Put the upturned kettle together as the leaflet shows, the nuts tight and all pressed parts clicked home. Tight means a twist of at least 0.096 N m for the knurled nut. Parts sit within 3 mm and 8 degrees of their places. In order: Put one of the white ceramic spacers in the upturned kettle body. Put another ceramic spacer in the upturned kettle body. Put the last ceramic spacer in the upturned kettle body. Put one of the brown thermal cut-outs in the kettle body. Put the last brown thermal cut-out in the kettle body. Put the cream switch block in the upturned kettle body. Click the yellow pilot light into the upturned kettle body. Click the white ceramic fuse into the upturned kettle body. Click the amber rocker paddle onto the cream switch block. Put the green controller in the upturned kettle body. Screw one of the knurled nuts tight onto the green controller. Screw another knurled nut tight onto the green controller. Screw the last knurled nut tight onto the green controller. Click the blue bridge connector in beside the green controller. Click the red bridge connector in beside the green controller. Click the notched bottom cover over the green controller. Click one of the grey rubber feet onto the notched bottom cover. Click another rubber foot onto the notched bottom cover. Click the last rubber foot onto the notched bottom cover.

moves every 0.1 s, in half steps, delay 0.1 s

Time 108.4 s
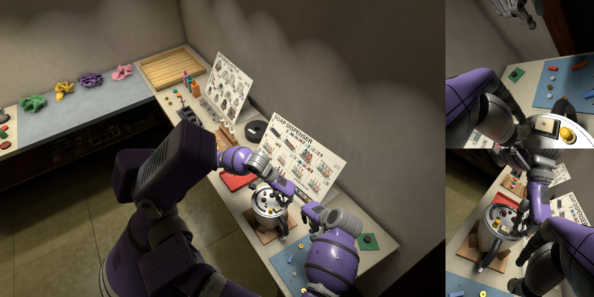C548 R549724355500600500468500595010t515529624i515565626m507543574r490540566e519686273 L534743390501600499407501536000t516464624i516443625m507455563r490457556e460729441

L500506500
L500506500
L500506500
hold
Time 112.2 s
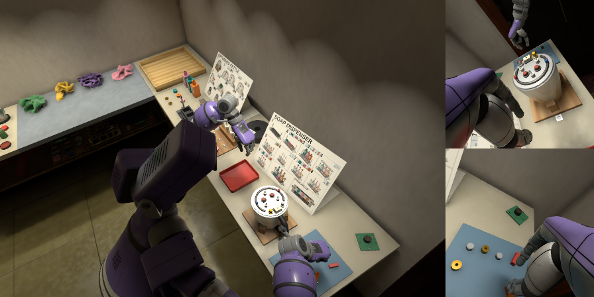C548 R556763342500600500598500520012t515528625i515566626m507543574r490540566e513696264 L500724444500600500437500578010t515471624i516435625m507457574r490459565e428718468

R508548484498556500500
R506548484498556500500 L500500500
R508540486500556500500
R506534488500558500500
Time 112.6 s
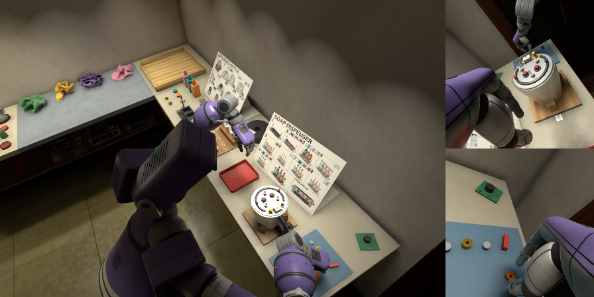C548 R557773338500600500598500479012t515528625i515566626m507543574r490540566e518700272 L500724444500600500438500578010t515471624i516435625m507457574r490459565e428719468

R504530490500556500500e521518544
R504524494498544498500
R502512496498524498500
hold
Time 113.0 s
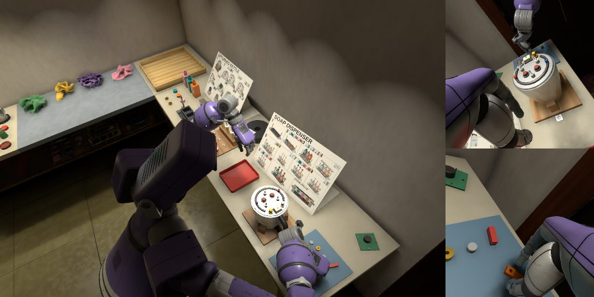C548 R559778337500600500585500447012t515528625i515566626m507543574r490540566e522704280 L500724444500600500438500578010t515471624i516435625m507457574r490459565e428718468

hold
hold
R508510496
R516522492500498502500
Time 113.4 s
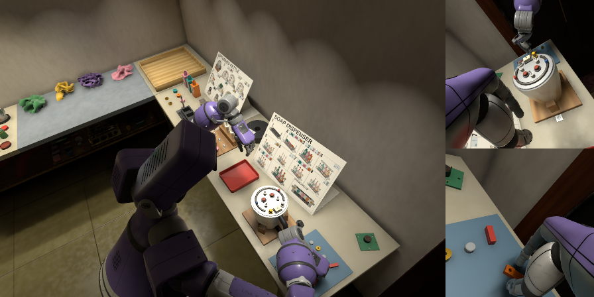C548 R558778336500600500584500446012t515528625i515566626m507543574r490540566e523704281 L500724444500600500438500578010t515471624i516435625m507457574r490459565e428718468

R516526490
R512524492
R506524496
R502520500
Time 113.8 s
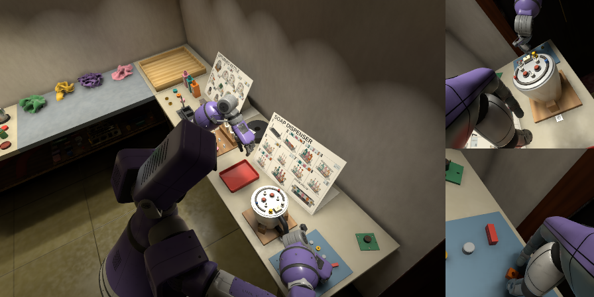C548 R561784335499600500584500446012t515528625i515566626m507543574r490540566e522706281 L500724444500600500438500578010t515471624i516435625m507457574r490459565e428718468

R500512500
hold
hold
Rt500503500i500497500
Rt500506500i500494500
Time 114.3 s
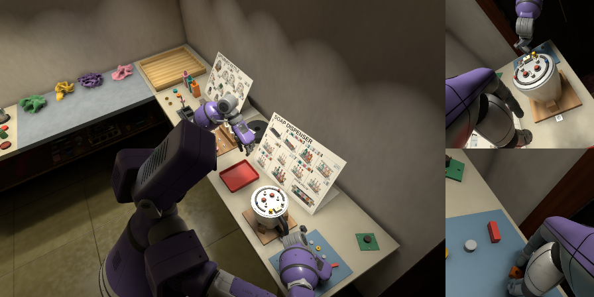C548 R562786335500600500584500447011t515528625i515566626m507543574r490540566e522707282 L500724444500600500438500578010t515471624i516435625m507457574r490459565e428718468

hold
R498502500t500505500i501493500
Rt500505500i501493500
Rt500505500i501493500
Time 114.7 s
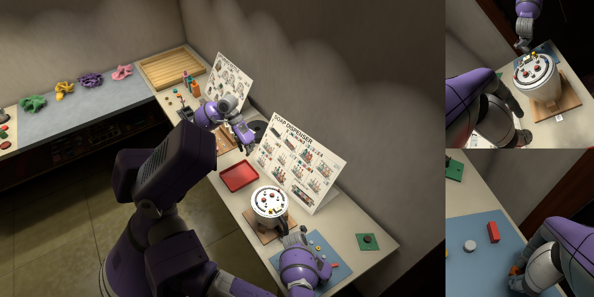C548 R562785335500600500584500446003t515534625i515561626m507543574r490540566e522707281 L500724444500600500438500578010t515471624i516435625m507457574r490459565e428719468

Rt500504499i501494498
Rt501508497i502490496m500500497r500500498
R498500500500498500500t501511496i502488495r500500497
R496484504500494500500m500500497
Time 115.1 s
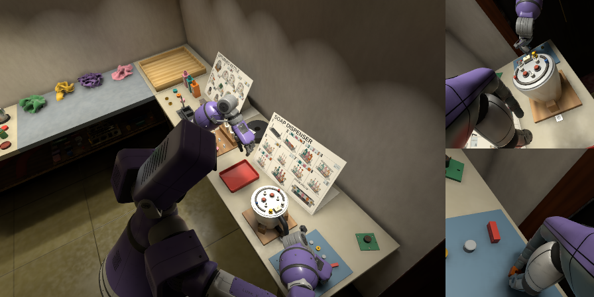C548 R562786335500600500584500447002t515534625i516559626m507544573r490540565e522707281 L500724444500600500438500578010t515471624i516435625m507457574r490459565e428719468

R492464512500488500500t501513496i501488496m500500497r500500497
R482442532500478500500i502488496m500500497r500500497e502472492 L500500500
R469426550500466500500m500500497e504466496
R463418557500462500500t502512496m500500497r500500497e504466498
